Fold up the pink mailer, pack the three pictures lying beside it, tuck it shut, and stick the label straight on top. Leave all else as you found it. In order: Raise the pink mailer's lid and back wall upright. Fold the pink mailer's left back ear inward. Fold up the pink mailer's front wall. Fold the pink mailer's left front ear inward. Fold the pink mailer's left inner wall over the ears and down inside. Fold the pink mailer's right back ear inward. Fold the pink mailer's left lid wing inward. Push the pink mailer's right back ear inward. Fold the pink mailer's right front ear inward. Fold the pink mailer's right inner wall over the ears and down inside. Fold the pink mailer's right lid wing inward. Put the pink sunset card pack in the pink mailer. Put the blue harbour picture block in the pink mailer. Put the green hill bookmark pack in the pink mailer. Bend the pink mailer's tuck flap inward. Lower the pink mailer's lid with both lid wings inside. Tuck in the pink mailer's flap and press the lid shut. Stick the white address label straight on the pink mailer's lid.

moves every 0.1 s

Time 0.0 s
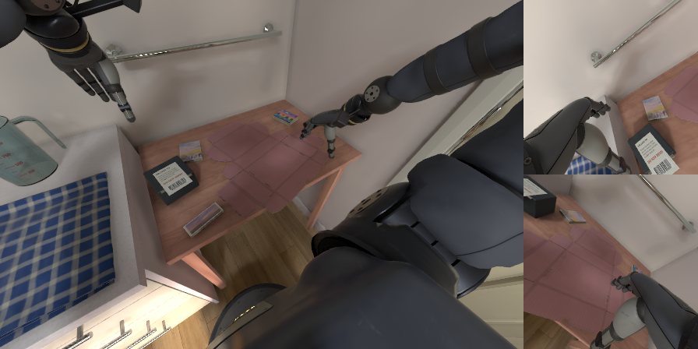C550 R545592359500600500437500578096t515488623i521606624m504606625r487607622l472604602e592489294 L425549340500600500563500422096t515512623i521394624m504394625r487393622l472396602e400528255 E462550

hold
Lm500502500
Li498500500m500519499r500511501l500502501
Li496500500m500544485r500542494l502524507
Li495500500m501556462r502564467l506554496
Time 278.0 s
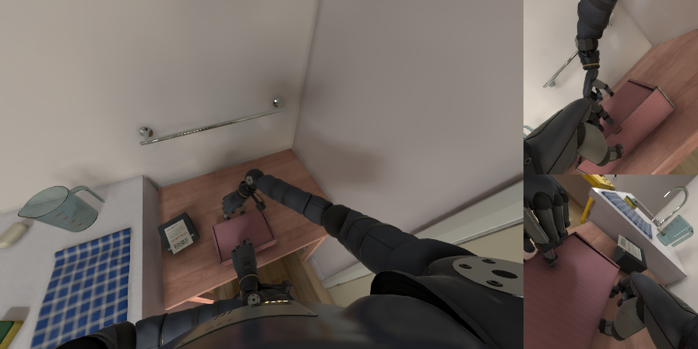C552 R472676331500600500409500458026t515518625i515575625m507544574r490540566l478539559e556615300 L488674294481591538520541411025t515481624i515426625m506456574r490460566l479461560e424630232 E490552

R500488500e500488500 L500490500e501489497
R500481500e500482500 L500481500i500499500e500482499
R500478500e500479500 L500477500i500497500e500480500
R500479500e500479500 L500478500e500479500
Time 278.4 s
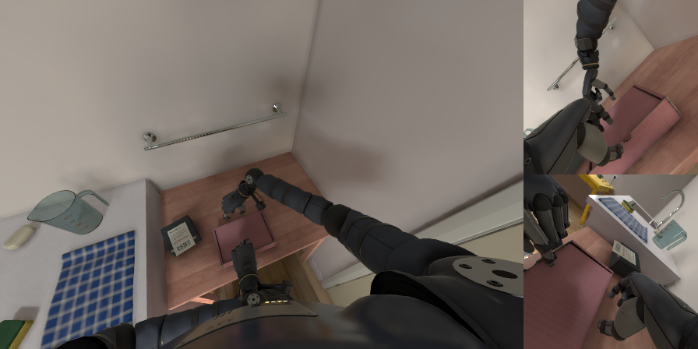C552 R472675331500600500409500458026t515518625i515575625m507544574r490540566l478539559e556616301 L488674295481591538520541411025t515481625i515426625m506456574r490460566l479461560e424631232 E490552

R500484500e499481500 L500484500e501480500
R500492500e499489499 L500492500e501489500
hold
hold
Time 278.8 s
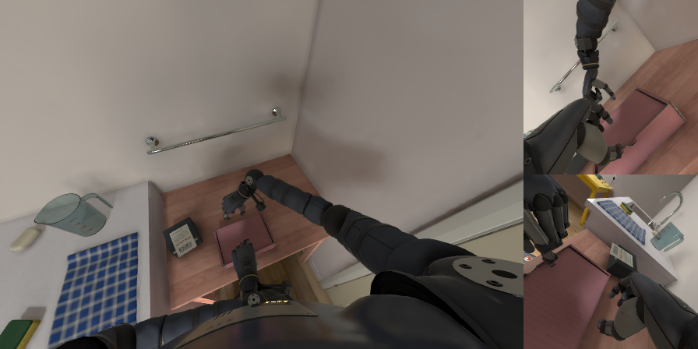C552 R472676331500600500409500458026t515518625i515575625m507544574r490540566l478539559e556615300 L488675294481591538520541411025t515481625i515426625m506456574r490460566l479461560e424630232 E490552

hold
hold
hold
B493500500
B478500500
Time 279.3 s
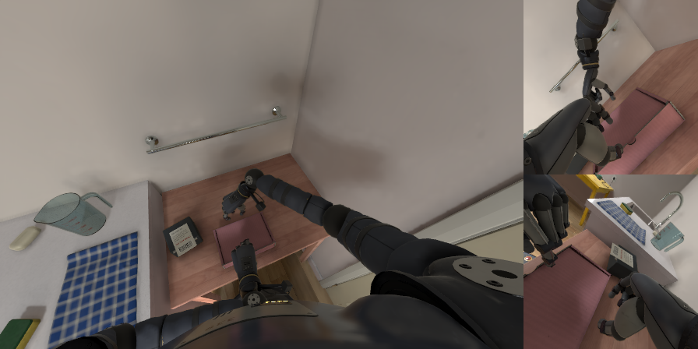C552 R472676330500600499409500458026t515518625i515575625m507544574r490540566l478539559e556615300 L488675294481591537520541411025t515481625i515426625m506456574r490460566l479461560e424630231 E490552

B463500500
B456500500
B457500501
B465500501
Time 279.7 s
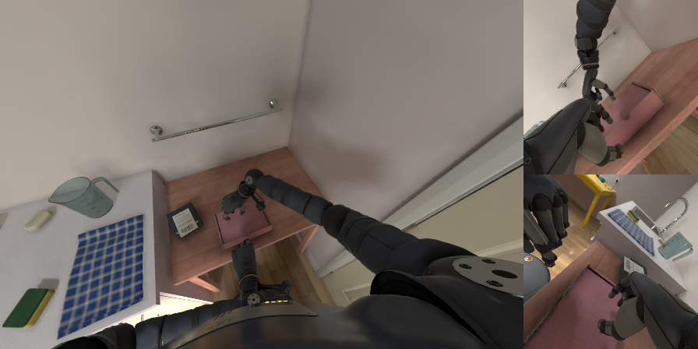C551 R472675332500600501409500458026t515518625i515575625m507544574r490540566l478539559e555615305 L487674296481590538520542411025t515481625i515426625m506456574r490460566l479461560e423630236 E490552

B481500500
hold
hold
hold
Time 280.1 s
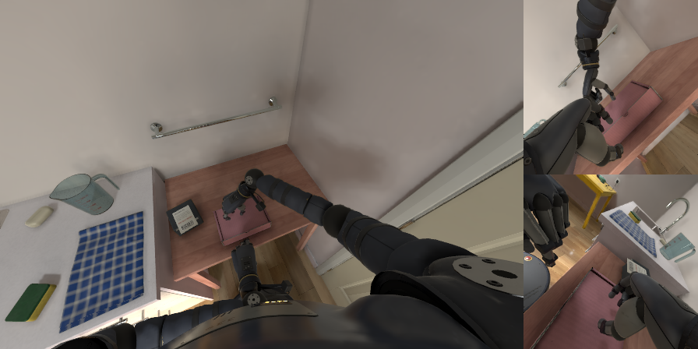C552 R472676330500600500409500458026t515518625i515575625m507544574r490540566l478539559e557615299 L488675294481591537520541411025t515481625i515426625m506456574r490460566l479461560e424630230 E490552

hold
hold
hold
hold
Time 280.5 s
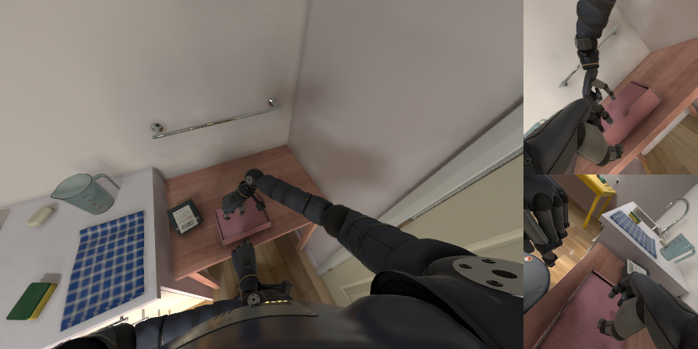C552 R472676332500600500409500458026t515518625i515575625m507544574r490540566l478539559e556615301 L488674295481591538520541411025t515481625i515426625m506456574r490460566l479461560e424630232 E490552

hold
hold
R500498499500501500500t500502500i500499500 L500499499501500500500t500498500
R501488499499504500500t500506500i500495500 L497498496504498501500t500494500i500504500
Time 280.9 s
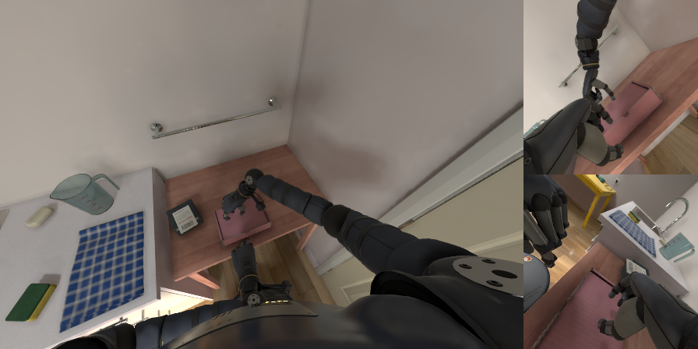C552 R472675331500600500409500459025t515519625i515575625m507544574r490540566l478539559e556615300 L487674294481590539520542412025t515481625i515426625m506456574r490460566l479461560e424630232 E490552

R503480502499509500500 L493499494508495501500
R509482509498513500500t500505500i500495500 L487499495511492501500t500495500i500504500
R515489514497516500500t500505500i500495500 L480498498514491502500t500499500i500501500
R518493517497517500500t500505499i500495499 L469500508514491503500t501491498i501509498m500500499r500500499l500500499
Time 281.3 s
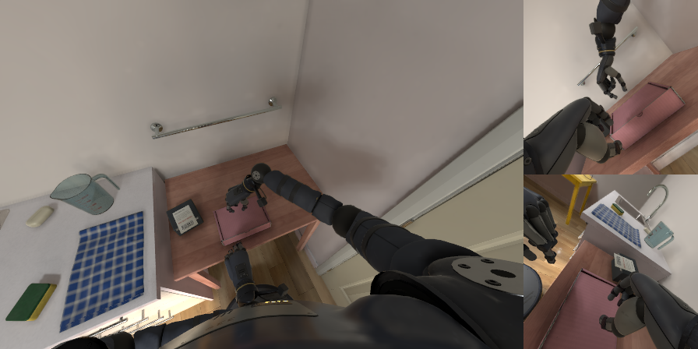C552 R477668336500600496402499479016t515525625i516568625m507544574r490540566l478539559e563615300 L480673293473581551528558423017t515475625i515429625m506456574r490460566l479461560e424631228 E490552

R518495517497517500500t501518495i502483495m500500497r500500498l501500499 L460502519514491502500t500499500i500502500m499500500r499500500e485495505
R518495518497517500500t500506499i500495499m499500500r500500499l501500500 L455502524514491502500t500492498i500507499m500500499e484494509
R519496518497518500500t501513497i501488497m500500498r500500498l500500498 L454502524514492502500t499504501i499497501m500500501r500500501
R519496517497517500500t499491502i498508503m500500502r500500501l500500501 L455504521513492502500l501500501
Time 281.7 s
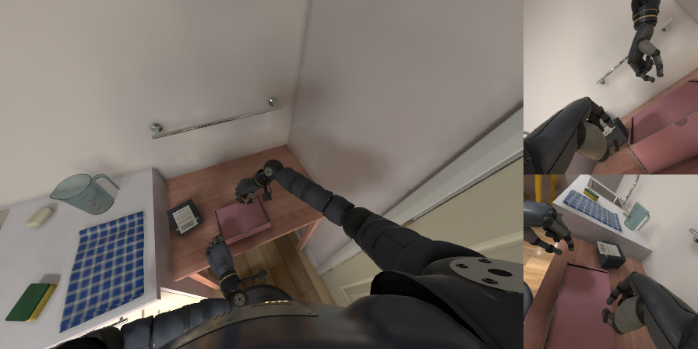C552 R485666343498600492400499506000t516538622i516557623m506544573r490540565l479539558e570615298 L459674304463568563535573442011t515471624i515434625m506456574r490460566l478461559e418628230 E490552

R520495517497517500500 L454506517513491502500
R520495518497517500500 L453509511513492502500
R518496517497517500500 L453512507512493502500e493497503
R515496515498514500500 L459511504510493502500e496498504
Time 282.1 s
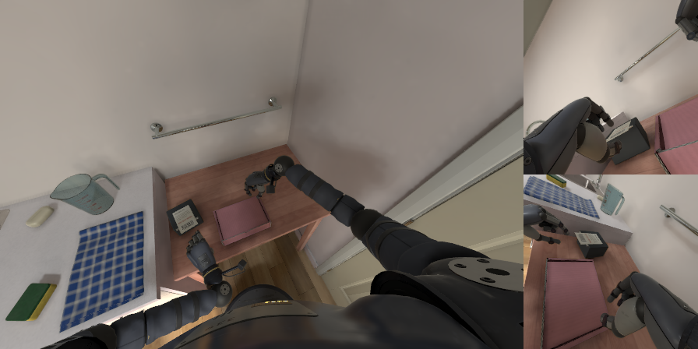C552 R493664351495599488405499532012t515528624i515565625m506544575r490540566l479539559e575615297 L438678308453554570538584461016t515475625i515431625m506456574r490460566l479461560e414627231 E490552

R512497511498511500500i500501500 L469509502507495501500
R507498506 L484505501503497500500
L496501500501499500500
R500500500
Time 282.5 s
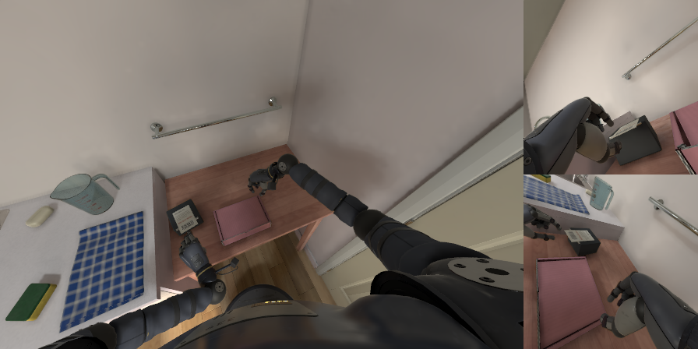C552 R495663354494599487408500538013t515527624i515566625m506544575r490540566l479539559e577615297 L432679308450550571539586467016t515475625i515431625m506456574r490460566l479461560e414627232 E490552

hold
L500500500
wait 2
L500501500
hold
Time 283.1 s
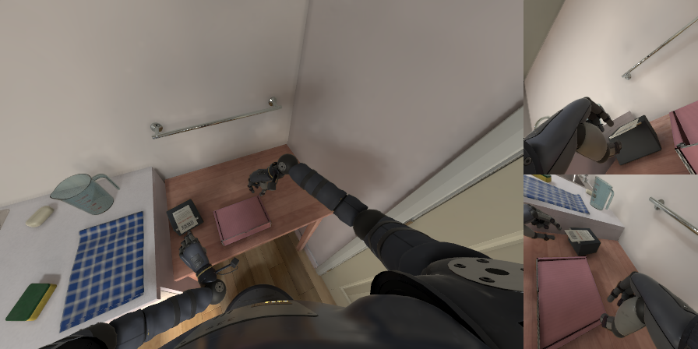C552 R495664354494599487408500538013t515527624i515566625m506544575r490540566l479539559e577615297 L432679308450550571539586467016t515475625i515431625m506456574r490460566l479461560e414627232 E490552

hold
hold
L496503505500499500500
L491507511500498500500
L488508515500498500500
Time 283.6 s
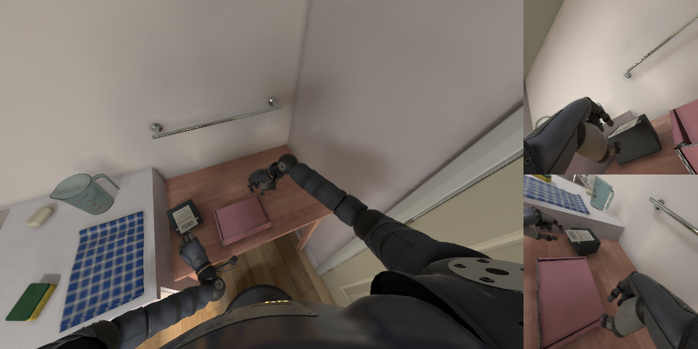C552 R495664354494599487408500538013t515527624i515566625m506544575r490540566l479539559e577615297 L430681311449550570539586467016t515475625i515431625m506456574r490460566l479461560e415627233 E490552

L488507516500498500500
L489504515
L491502512
L493501509
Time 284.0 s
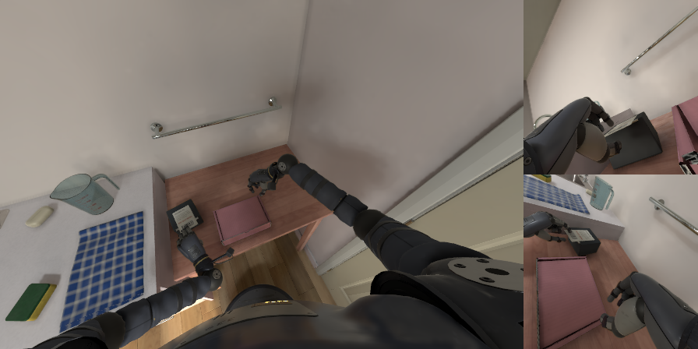C552 R495664354494599487408500538013t515527624i515566625m506544575r490540566l479539559e577615297 L425683317448550569540586468016t515475625i515431625m506456574r490460566l479461560e416627236 E490552

L495499507
L497499504
hold
hold
L500500500t501495500i500503500
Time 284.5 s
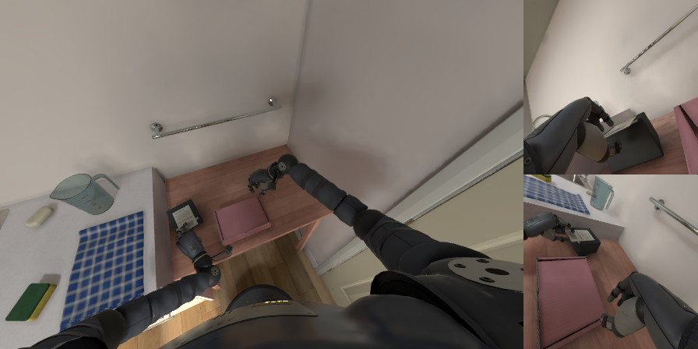C552 R495664354494599487408500538013t515527624i515566625m506544575r490540566l479539559e577615297 L423683319448550569540586468016t515475625i515431625m506456574r490460566l479461560e416627237 E490552

Lt500494500i500504500
Lt500494500i500504500
Lt500495500i500504500
Lt500495500i500504500
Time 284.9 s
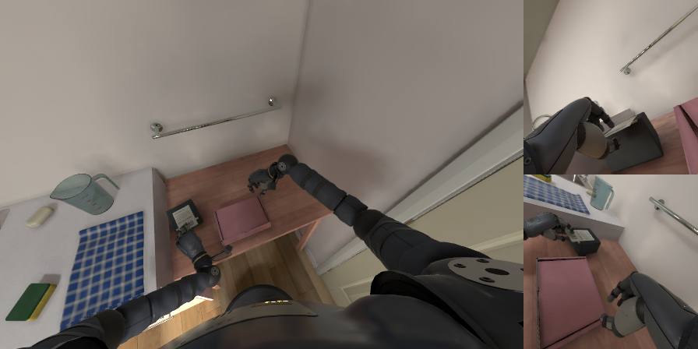C552 R495664354494599487408500538013t515527624i515566625m506544575r490540566l479539559e577615297 L423683319448550569540586468007t515468625i515435625m506456574r490460566l479461560e416627238 E490552

Lt500495500i500505500
Lt500495500i500505500
Lt500495500i501505500
Lt500495500i501505500
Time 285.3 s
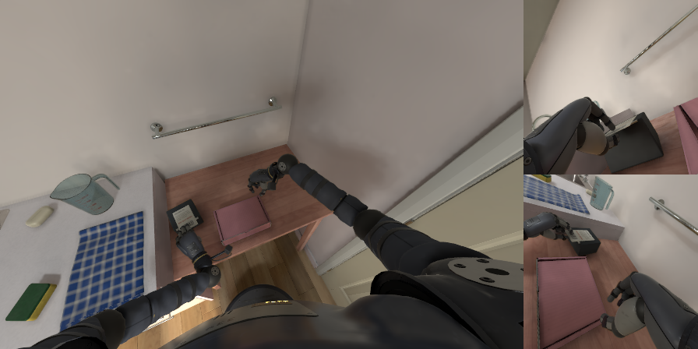C552 R495664354494599487408500538013t515527624i515566625m506544575r490540566l479539559e577615297 L423683319448550569540586468000t515463625i516441626m506456574r490460566l479461560e416627238 E490552

Lt500495500i501505500
Lt500496500i500505500
Lt500496499i500503499l500500499
Lt501490496i501509496m500500498r500499498l500500498
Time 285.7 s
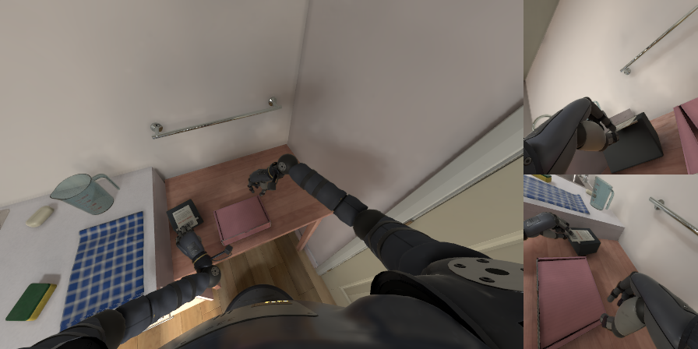C552 R495664354494599487408500538013t515527624i515566625m506544575r490540566l479539559e577615297 L423683319448550569540586468000t515460625i516444626m506456574r490460566l479461560e416627238 E490552

R500500500 Lt502485494i503513494m500500497r500500497l500500497
Li503515494
Lt501489495m500500497r500500497l501500497
Lm500500497r500500497
Lt500490496i501514495m500500497l501499498
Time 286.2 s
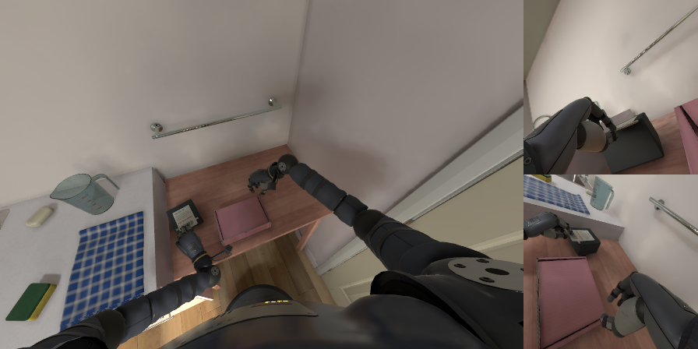C552 R495664354494599487408500538013t515527624i515566625m506544575r490540566l479539559e577615297 L423683319448549569540586468000t516457623i517444625m506456570r490460562l479461556e416627238 E490552

Lm500500497r500500497l500500498
Lm500500497l500500498
Lt501489496m500500497r500500497l500500498
hold
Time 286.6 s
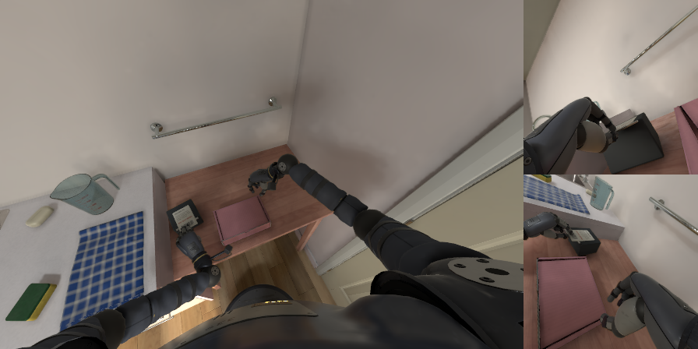C552 R495664354494599487408500538013t515527624i515566625m506544575r490540566l479539559e577615297 L423683319448549569539586468000t515457624i516445625m506456567r491460559l479461553e416627238 E490552

Lm500500497r499499498l500499498
hold
hold
Lm500499498r500499499l500499499
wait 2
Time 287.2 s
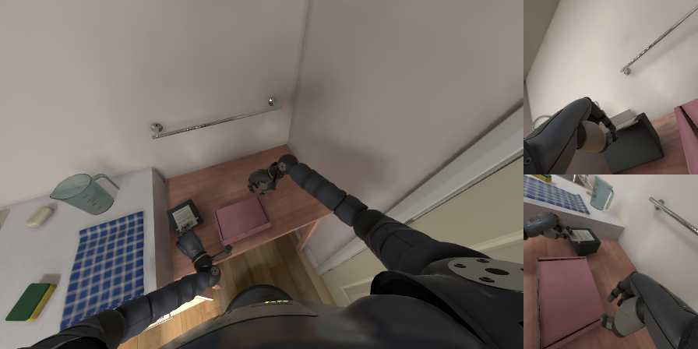C552 R495664354494599487408500538013t515527624i515566625m506544575r490540566l479539559e577615297 L423683319448549569539586468000t515457624i516445625m507455563r490459557l478459551e416627238 E490552

L500497499r500498499l500499500
L501492499
L501486498
L502479496i502514494
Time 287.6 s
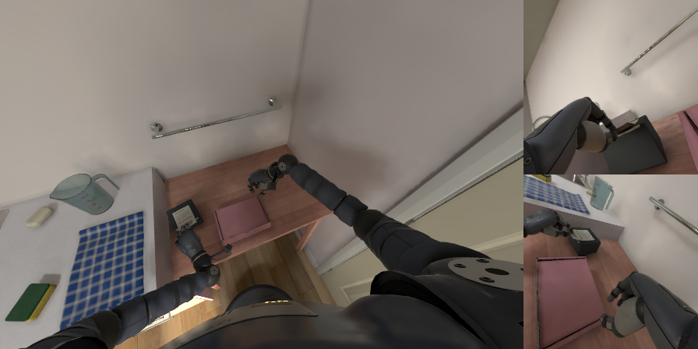C552 R495664353495599487408500538013t515527624i515566625m506544575r490540566l479539559e577615297 L423680319448550569540586468000t515456623i516446625m507455563r490457556l478458551e413626236 E490552

L503471496
L502465498e479489498
L505463499
L511466501500501500500
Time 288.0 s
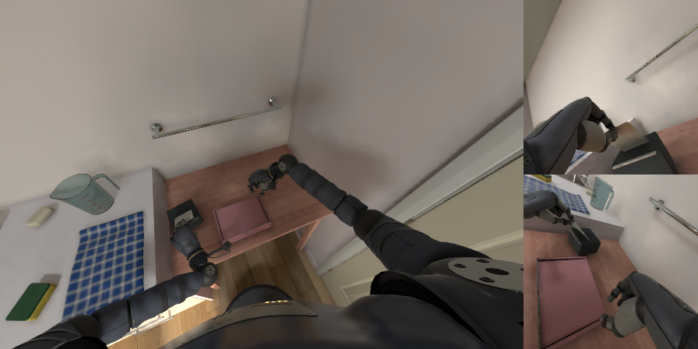C552 R495663354494599487408500538013t515527624i515566625m506544575r490540566l479539559e577615297 L425665318448550569540586468000t515456623i516446625m507455562r490457556l478458551e405622235 E490552

L524477504500503500500
L536489507500504501500
L542497509501505501500e522510513
L543500510501505500500e524510514
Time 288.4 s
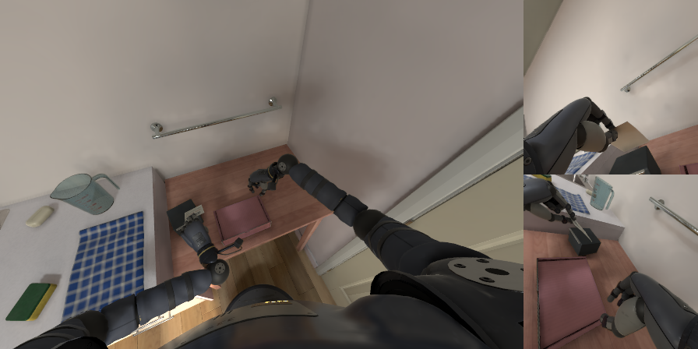C552 R495663354494599487408500538013t515527624i515566625m506544575r490540566l479539559e577615297 L439659321452550572537586465000t515456623i516446625m507455562r490457556l478458551e410624238 E490552

L543501510500505500500e526509513
L543502509500505500500e527508512
L543502509500505500500e528507512
L543501509500506500500
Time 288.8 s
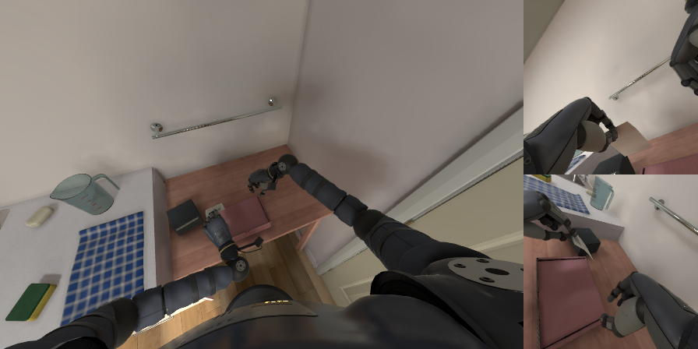C552 R495664354495599487408500538013t515527624i515566625m506544575r490540566l479539559e577615297 L458659326457550575535586463000t515456623i516446625m507455562r490457556l478458551e422628244 E490552

L543501509500506500500
L542502509500505499500
L536501507500504499500
L527500505500503500500
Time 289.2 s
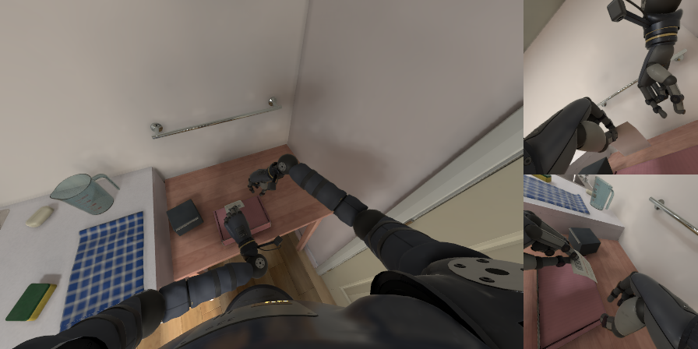C552 R495664354494599487408500538013t515527624i515566625m506544575r490540566l479539559e577615297 L476660330463550578532586461000t515456623i516446625m507455562r490457556l478458551e435630248 E490552

L514500503500502500500
hold
hold
hold
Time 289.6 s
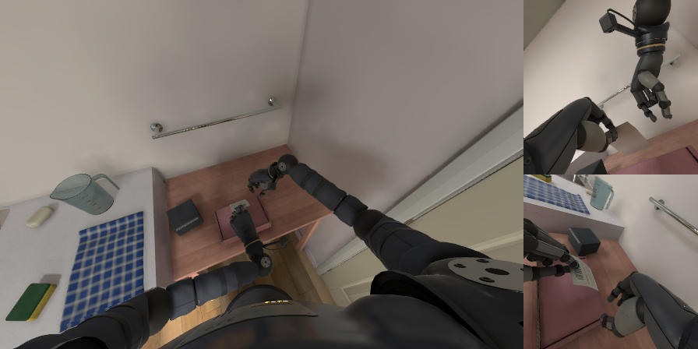C552 R495664354494599487408500538013t515527624i515566625m506544575r490540566l479539559e577615297 L480660331464550579532586460000t515456623i516446625m507455562r490457556l478458551e438630249 E490552

R495502497500496500500 L500505500
R489505494500491500500 L500510500500501500500
R483508491500488500500 L499514499
R480509490500485500500 L499516499
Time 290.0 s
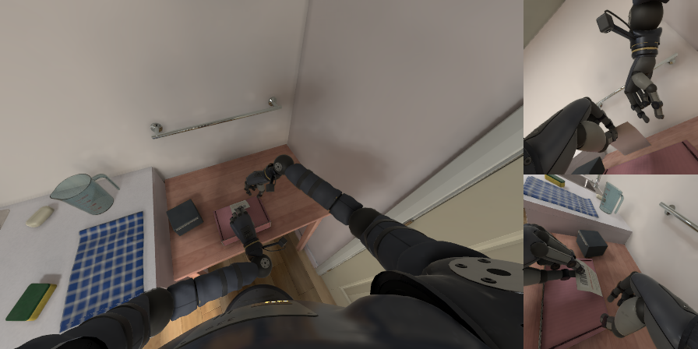C552 R491666351496599486404500527013t515527624i515566625m506544575r490540566l479539559e573615298 L480664331465549579531586460000t515456623i516446625m507455562r490457556l478458551e439630249 E490552

R482508491500486500500 L500515497e505500501
R486506493500490500500 L502513494499501500500
R493503496500494500500 L503511492
L504510491500500500500
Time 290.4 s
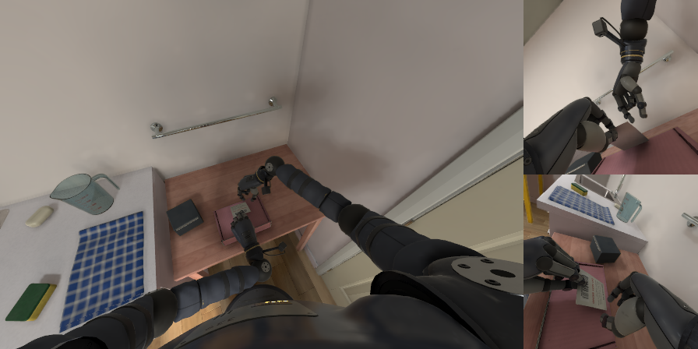C552 R485668348499599486401500511013t515527624i515566625m506544575r490540566l479539559e567614300 L481670329466550579531586459000t515456623i516446625m507455562r490457556l478458551e441630248 E490552

L504511492
L503511493
L502512494
L502512495
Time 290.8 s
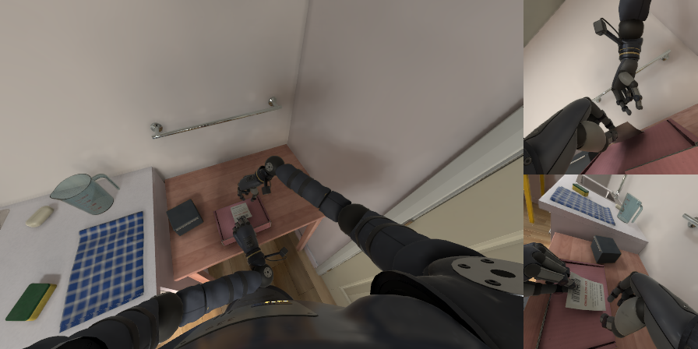C552 R485668348498599486401500511013t515527624i515566625m506544575r490540566l479539559e567614301 L482674326465550580531586460000t515456623i516446625m507455562r490457556l478458551e445631247 E490552

L502510496
L501508497
hold
hold
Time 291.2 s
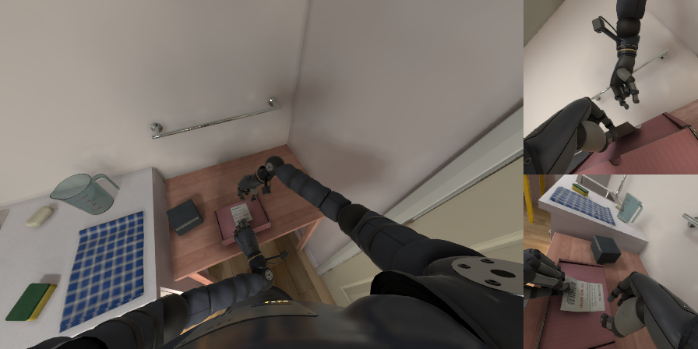C552 R485668348498599486401500511013t515527624i515566625m506544575r490540566l479539559e567614301 L482678325465550579531586460000t515456623i516446625m507455562r490457556l478458551e448631246 E490552

L500500500
hold
R499501499
R494505497
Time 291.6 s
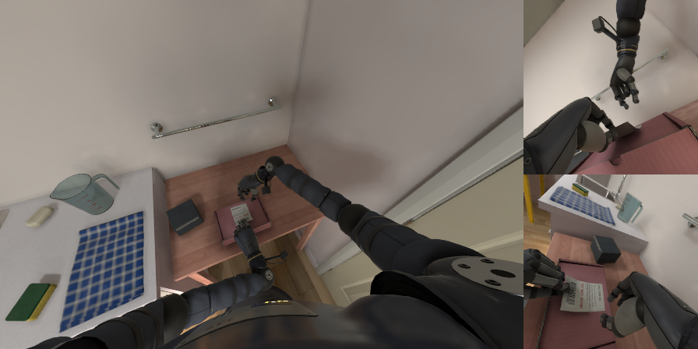C552 R485668348498599486401500511013t515527624i515566625m506544575r490540566l479539559e567614300 L483678325465550579531586460000t515456623i516446625m507455562r490457556l478458551e448631246 E490552

R488510494
R483515491
R480518490
R483517491
